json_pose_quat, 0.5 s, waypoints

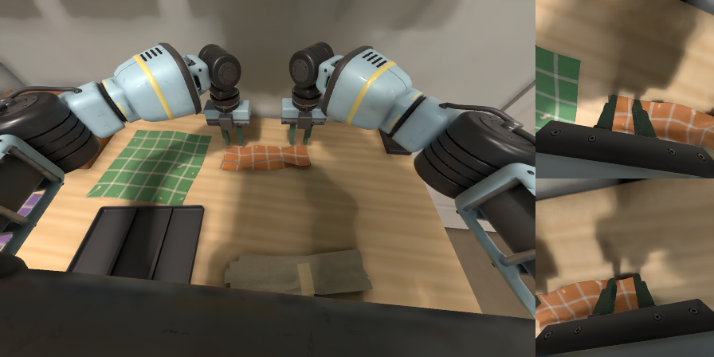R 632 -49 35, 0 0 -100, 6 -100 0, 30. L 616 143 29, -1 -1 -100, 5 -100 0, 27. Base. Head 5 55. Camera 207 6 432, 57 5 -82, 9 -100 0
{"right": {"position": [0.632, -0.049, 0.035], "rotation": [0.002, 1.000, 0.030, -0.001], "gripper": 0.030}, "left": {"position": [0.616, 0.143, 0.029], "rotation": [0.003, 1.000, 0.027, -0.005], "gripper": 0.027}, "base": [0.000, 0.000, 0.000], "head": [0.087, 0.961]}

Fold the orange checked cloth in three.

{"right": {"position": [0.633, -0.048, 0.017]}, "left": {"position": [0.616, 0.143, 0.016], "rotation": [0.002, 1.000, 0.027, -0.005]}, "head": [0.080, 0.954]}
